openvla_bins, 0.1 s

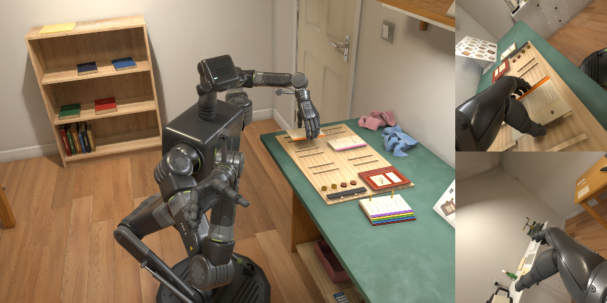R -18 125 889, 38 42 -82, -92 24 -30, 96, tips 15 -12 123, 21 106 124, 4 106 125, -13 107 122, -28 104 102. L 335 -84 1821, 6 86 51, -25 -48 84, 89, tips 16 6 124, 21 -98 125, 4 -99 125, -13 -97 121, -27 -91 109. Base. Camera 955, -6 -86 -51

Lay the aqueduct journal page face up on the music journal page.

128 128 128 128 128 128 255 128 128 128 128 128 128 128 128 128 128 128 128 128 128 128 136 137 113 127 129 127 197 128 128 128 128 128 128 128 128 128 128 128 128 128 128 128 128 128 128
